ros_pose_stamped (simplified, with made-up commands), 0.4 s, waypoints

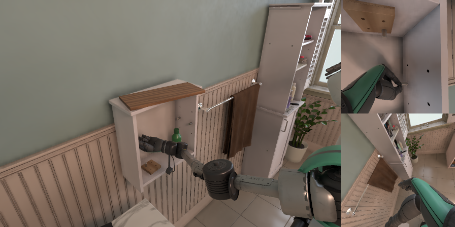R 246 -490 427, 74 36 -57, 12 -90 -42, 96, tips 15 -12 123, 21 106 124, 4 106 125, -13 107 122, -28 104 102. L 742 283 170, 43 71 55, -81 4 58, 0, tips 15 -46 122, 16 -57 127, 7 -44 68, -10 -41 60, -22 -40 55. Camera 43 686 704, 66 -60 -45, -68 -73 -2
right_pose: {position: {x: 0.2458, y: -0.4904, z: 0.4271}, orientation: {x: -0.884, y: 0.037, z: -0.409, w: 0.221}}
right_gripper: {position: 0.0960}
right_thumb: {thumb_x: 0.0149, thumb_y: -0.0120, thumb_z: 0.1231}
right_index: {index_x: 0.0211, index_y: 0.1056, index_z: 0.1242}
right_middle: {middle_x: 0.0039, middle_y: 0.1063, middle_z: 0.1253}
right_ring: {ring_x: -0.0125, ring_y: 0.1067, ring_z: 0.1216}
right_little: {little_x: -0.0281, little_y: 0.1044, little_z: 0.1022}
left_pose: {position: {x: 0.7416, y: 0.2833, z: 0.1695}, orientation: {x: -0.061, y: 0.469, z: 0.691, w: 0.547}}
left_gripper: {position: 0.0000}
left_thumb: {thumb_x: 0.0150, thumb_y: -0.0456, thumb_z: 0.1225}
left_index: {index_x: 0.0157, index_y: -0.0572, index_z: 0.1266}
left_middle: {middle_x: 0.0065, middle_y: -0.0444, middle_z: 0.0678}
left_ring: {ring_x: -0.0097, ring_y: -0.0414, ring_z: 0.0602}
left_little: {little_x: -0.0216, little_y: -0.0399, little_z: 0.0546}

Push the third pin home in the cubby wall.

right_pose: {position: {x: 0.2467, y: -0.4887, z: 0.4274}, orientation: {x: -0.885, y: 0.037, z: -0.409, w: 0.220}}
left_pose: {position: {x: 0.7380, y: 0.3192, z: 0.1729}, orientation: {x: -0.076, y: 0.465, z: 0.705, w: 0.530}}
left_thumb: {thumb_x: 0.0150, thumb_y: -0.0466, thumb_z: 0.1225}
left_index: {index_x: 0.0167, index_y: -0.0512, index_z: 0.1246}
left_middle: {middle_x: 0.0066, middle_y: -0.0445, middle_z: 0.0667}
left_ring: {ring_x: -0.0097, ring_y: -0.0416, ring_z: 0.0585}
left_little: {little_x: -0.0217, little_y: -0.0411, little_z: 0.0532}
